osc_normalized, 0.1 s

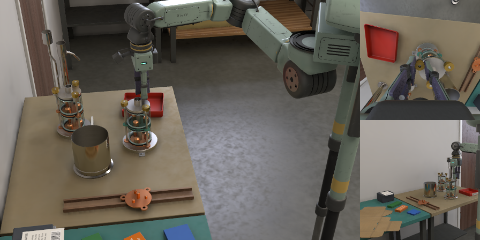R 715 -25 174, 0 0 -100, -45 89 0, 20. Base. Camera 267 1300 1026, 20 -80 -57, -97 -24 0

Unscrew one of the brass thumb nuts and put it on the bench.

[0.000, 0.000, 0.000, 0.000, 0.000, 0.294, 0.73, 0.000, 0.000, 0.000]
